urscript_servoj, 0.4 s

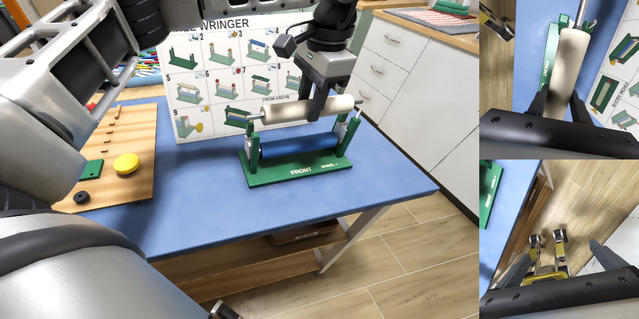R joints 129 50 -93 124 -54 98 -105, 297 -168 1120, 0 0 -100, 0 -100 0, 110. L joints 101 28 -90 83 -81 96 12, 494 119 1023, 0 0 -100, 70 72 0, 39. Torso joints 393. Base. Head 32 47. Camera 108 42 1266, 58 36 -73, 53 -85 0
servoj([2.2585, 0.8775, -1.6311, 2.1603, -0.9415, 1.7115, -1.8261]) # right
rq_move(0) # right
servoj([1.7643, 0.4896, -1.5780, 1.4568, -1.4113, 1.6734, 0.2023]) # left
rq_move(164) # left
set_torso([0.393])
set_base([0.000, 0.000, 0.0000])
set_head([0.5588, 0.8215])

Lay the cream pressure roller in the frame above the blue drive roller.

servoj([2.2590, 0.8784, -1.6309, 2.1617, -0.9413, 1.7113, -1.8255]) # right
servoj([1.6878, 0.5059, -1.6108, 1.4941, -1.4716, 1.5941, 0.2065]) # left
rq_move(195) # left
set_base([0.000, 0.000, -0.0001])
